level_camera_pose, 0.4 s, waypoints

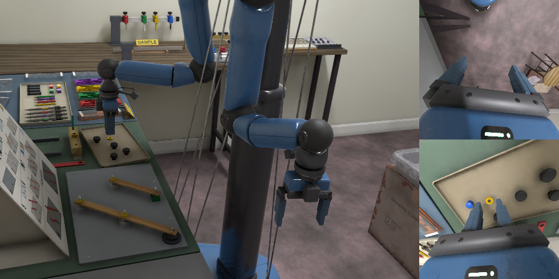R -301 759 1534, 0 100 0, 33 0 -94, 31. L 265 666 930, 0 100 0, 99 0 14, 94. Base. Camera 1604, 3 45 89, 100 -7 0
R425690633500600500533500406031 L566667482500600500599500514094 B500500500

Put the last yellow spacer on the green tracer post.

R425697633
